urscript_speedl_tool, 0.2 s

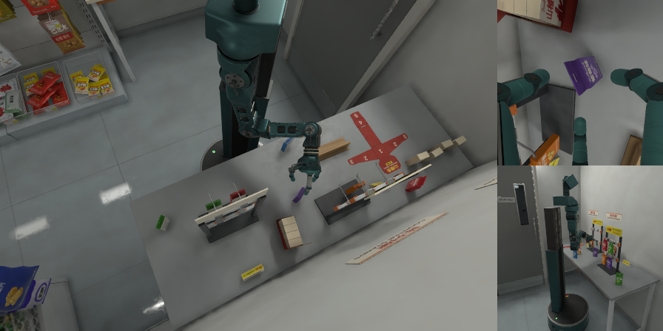R 318 1081 323, 3 89 -45, 4 45 89, 86, tips 0 -51 152, 44 26 152, -44 26 152. Base. Camera 1226, 6 94 35, 100 -7 0

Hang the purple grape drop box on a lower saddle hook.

speedl(in_tool([0.064, -0.005, -0.022, -0.36, -0.56, 0.09]), a=5)
rq_move(106)
set_thumb([0.000, 0.000, 0.000])
set_index([0.000, 0.000, 0.000])
set_middle([0.000, 0.000, 0.000])
set_base([0.000, 0.000, 0.00])
